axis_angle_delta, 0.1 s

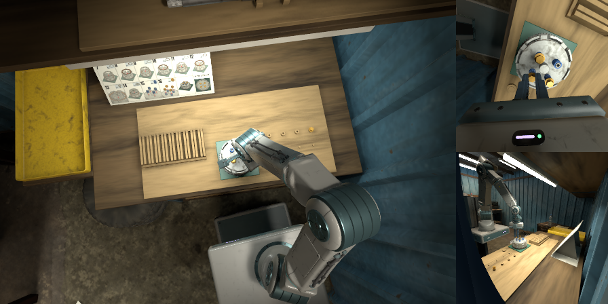R 438 23 121, 0 1 -100, 94 35 0, 12. Base. Camera 284 122 1128, 18 -5 -98, -23 -97 0

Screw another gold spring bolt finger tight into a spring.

position: 0.0 0.0 -0.1; rotation: -0.02 0.00 -1.00 24.5; gripper: 0.9
base: 0.0 0.0 0.0
